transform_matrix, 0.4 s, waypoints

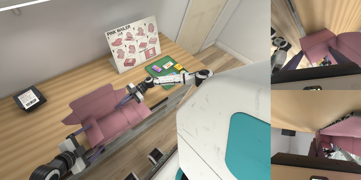R 503 -53 45, 11 96 -24, -99 11 0, 2. L 417 135 81, 26 -64 -72, 91 -9 41, 115. Base. Camera 189 92 744, 40 -38 -84, -65 -76 3
right matrix: -0.031 -0.994 0.107 0.503 -0.241 0.111 0.964 -0.053 -0.970 0.004 -0.243 0.045; gripper: 0.002
left matrix: 0.323 0.909 0.264 0.417 0.766 -0.087 -0.637 0.135 -0.556 0.408 -0.724 0.081; gripper: 0.115
base: 0.000 0.000 0.000

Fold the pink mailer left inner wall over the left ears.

right matrix: -0.032 -0.995 0.094 0.501 -0.239 0.099 0.966 -0.051 -0.970 0.008 -0.241 0.043; gripper: 0.000
left matrix: 0.217 0.969 0.119 0.421 0.884 -0.144 -0.445 0.125 -0.414 0.201 -0.888 0.065
